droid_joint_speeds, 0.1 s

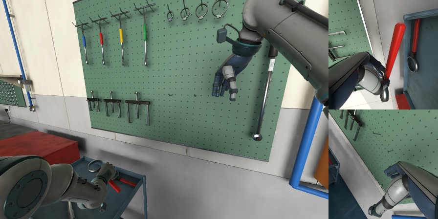R joints 156 7 30 22 13 -125 47, 527 -207 1427, 0 0 -100, 100 0 0, 93, tips 15 -10 122, 21 103 119, 4 105 123, -13 105 119, -28 102 98. L joints 145 2 -7 109 -2 45 -79, 667 332 978, 54 69 -47, -83 53 -18, 14, tips 15 -33 121, 23 -61 123, 5 -64 123, -12 -55 120, -27 -58 108. Torso joints 749. Camera 143 0 1459, 98 -1 -21, -1 -100 0

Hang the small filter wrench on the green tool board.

[0.00, -0.01, 0.00, -0.01, 0.00, -0.01, 0.01, 0.00, 0.000, 0.000, 0.000, 0.000, 0.000, 0.000, 0.000, 0.000, 0.000, 0.000, 0.000, 0.000, 0.000, 0.000, 0.000, 0.18, -0.34, 0.13, 0.21, -0.34, 0.66, -0.18, 1.00, 0.000, 0.000, 0.000, 0.000, 0.000, 0.000, 0.000, 0.000, 0.000, 0.000, 0.000, 0.000, 0.000, 0.000, 0.000, 0.000]
